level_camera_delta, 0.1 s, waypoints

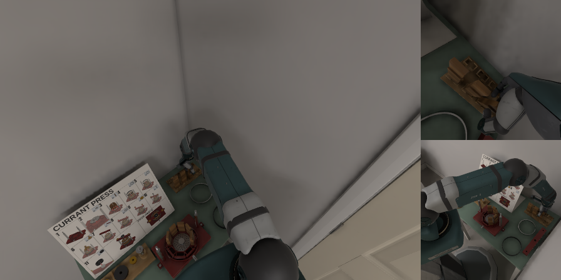R -113 952 655, 34 90 -26, -59 42 69, 19, tips 17 23 106, 17 70 108, 6 44 75. Base. Camera 1014, 0 72 69, 100 0 0

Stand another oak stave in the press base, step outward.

R500500500500499499501t499499499i500500501m500500499 B500500500
